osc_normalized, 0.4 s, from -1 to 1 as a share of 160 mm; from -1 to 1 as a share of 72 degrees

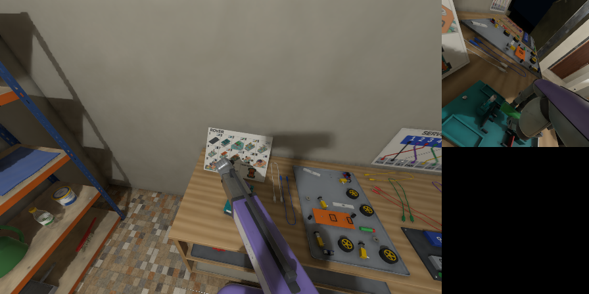R 580 152 882, 0 0 -100, -22 -97 0, 12, tips 14 34 121, 23 62 122, 6 61 123, -8 29 64, -17 31 56. Base. Camera 46 186 1680, 75 13 -65, 17 -99 0

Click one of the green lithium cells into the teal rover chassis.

[0.011, -0.008, -0.011, -0.010, -0.029, 0.000, 1.00, 0.000, 0.000, 0.000, 0.000, 0.000, 0.000, 0.000, 0.000, 0.000, 0.000, 0.000, 0.000, 0.000, 0.000, 0.000, 0.000, 0.000, 0.000]
